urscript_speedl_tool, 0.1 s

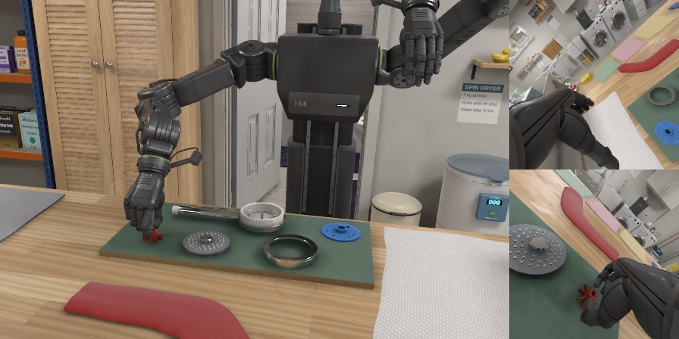R -192 421 815, 0 100 1, -18 0 -98, 11, tips 14 23 91, 15 56 92, 5 37 63, -9 34 55, -18 32 50. L 277 112 841, 0 100 0, 17 0 99, 81, tips 13 10 103, 18 -89 104, 3 -90 105, -11 -90 102, -24 -88 86. Camera 446, 1 33 94, 100 -2 0

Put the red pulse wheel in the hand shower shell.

speedl(in_tool([0.000, 0.000, 0.000, 0.00, 0.00, 0.00]), a=5) # right
rq_move(236) # right
set_thumb([0.000, 0.000, 0.000]) # right
set_index([-0.003, -0.024, 0.001]) # right
set_middle([0.000, 0.000, 0.000]) # right
set_ring([0.000, 0.000, 0.000]) # right
set_little([0.000, 0.000, 0.000]) # right
speedl(in_tool([0.000, 0.000, 0.000, 0.00, 0.00, 0.00]), a=5) # left
rq_move(0) # left
set_thumb([0.000, 0.000, 0.000]) # left
set_index([0.000, 0.000, 0.000]) # left
set_middle([0.000, 0.000, 0.000]) # left
set_ring([0.000, 0.000, 0.000]) # left
set_little([0.000, 0.000, 0.000]) # left
